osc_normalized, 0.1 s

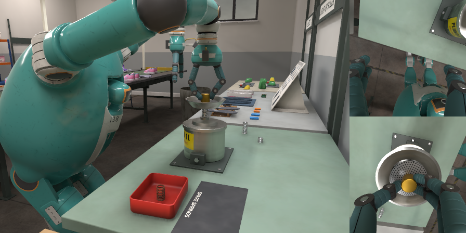R 449 -74 203, 0 -1 -100, -100 1 0, 17, tips 0 -17 144, 12 17 146, -12 16 146. L 340 135 238, -1 0 -100, 0 -100 0, 126, tips 0 75 146, 12 -74 146, -12 -74 146. Base. Camera 440 -880 333, -10 97 -24, 99 11 -1

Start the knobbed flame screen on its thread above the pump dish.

[0.001, -0.003, 0.000, -0.002, 0.000, -0.344, 0.97, 0.000, 0.000, 0.000, 0.000, 0.000, 0.000, 0.000, 0.000, 0.000, 0.000, 0.000, 0.000, 0.000, 0.000, 0.000, -1.00, 0.000, 0.000, 0.000, 0.000, 0.000, 0.000, 0.000, 0.000, 0.000, 0.000, 0.000, 0.000]
